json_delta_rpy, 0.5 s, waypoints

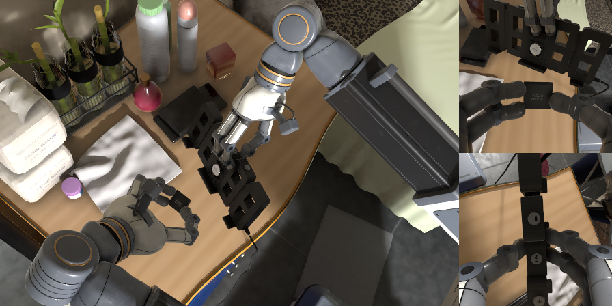R 616 -45 1151, -8 58 -81, 41 76 50, 14, tips 0 -15 145, 12 15 146, -12 15 146. L 635 81 1163, -6 -74 -67, -100 5 3, 22, tips 0 22 131, 12 -17 131, -12 -17 131. Camera 481 248 1871, 19 -37 -91, -78 -61 9

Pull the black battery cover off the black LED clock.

{"right": {"position": {"x": 13.2, "y": 2.7, "z": -6.0}, "rotation": {"roll": -5.6, "pitch": 6.1, "yaw": -19.5}, "grip": 0.00, "thumb": {"thumb_x": 0.0, "thumb_y": 25.4, "thumb_z": -12.9}, "index": {"index_x": 0.0, "index_y": -22.2, "index_z": -10.3}, "middle": {"middle_x": 0.0, "middle_y": -22.0, "middle_z": -9.8}}, "left": {"position": {"x": 13.5, "y": 23.3, "z": -25.0}, "rotation": {"roll": 14.1, "pitch": 2.2, "yaw": 10.5}, "grip": 0.06, "thumb": {"thumb_x": 0.0, "thumb_y": -11.9, "thumb_z": -6.1}, "index": {"index_x": 0.0, "index_y": 9.0, "index_z": -4.1}, "middle": {"middle_x": 0.0, "middle_y": 8.5, "middle_z": -3.6}}}
